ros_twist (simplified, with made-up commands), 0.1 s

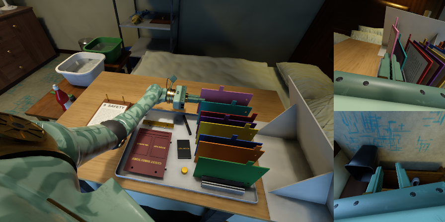R 23 -443 456, 10 -41 -91, 79 59 -18, 30. L 617 245 916, 48 -88 0, -88 -48 -1, 2. Base. Head 39 46. Camera 134 50 1360, 54 44 -72, 63 -78 0

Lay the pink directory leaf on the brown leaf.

right_twist: {linear: {x: 0.000, y: 0.000, z: 0.000}, angular: {x: 0.00, y: 0.00, z: 0.00}}
right_gripper: {position: 0.030}
left_twist: {linear: {x: -0.062, y: 0.107, z: -0.007}, angular: {x: 0.00, y: 0.00, z: 0.00}}
left_gripper: {position: 0.000}
cmd_vel: {linear: {x: 0.000, y: 0.000}, angular: {z: 0.00}}
head: {pan: 0.00, tilt: 0.00}
